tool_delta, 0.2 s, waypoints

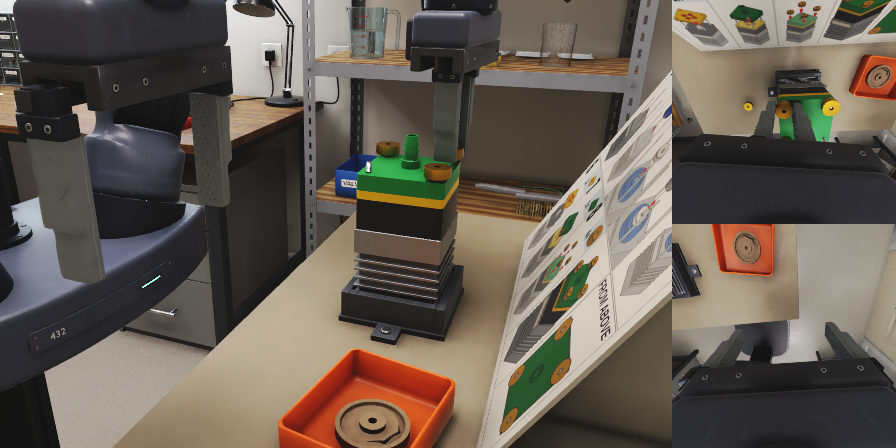R -105 124 324, 0 100 0, -37 0 -93, 110. L 110 137 551, 1 100 0, -48 0 -88, 23. Camera 301, 0 37 93, 100 0 0

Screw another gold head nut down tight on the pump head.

R500500500500500500500 L500500500500500554477
